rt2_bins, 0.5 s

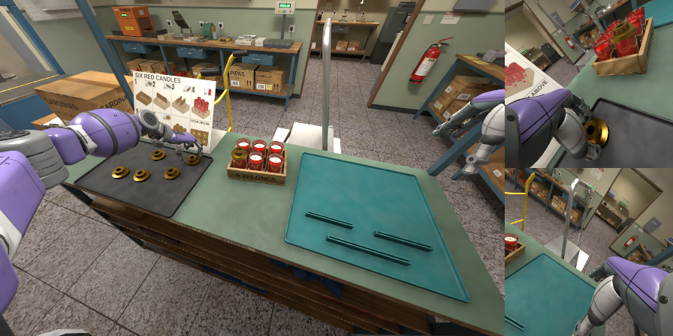R 497 -253 307, 0 0 -100, 100 0 0, 96, tips 15 -12 123, 21 106 124, 4 106 125, -13 107 122. L 558 440 30, 0 0 -100, -87 50 0, 51, tips 15 -14 124, 24 -80 125, 6 -80 125, -10 -40 66. Base. Camera 139 26 509, 66 23 -72, 32 -95 0

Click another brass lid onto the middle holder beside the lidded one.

0 128 128 128 128 128 128 0 128 128 128 128 128 128 128 128 128 128 128 128 128 128 128 128 128 128 155 128 122 128 127 134 128 128 135 128 128 128 128 128 128 128
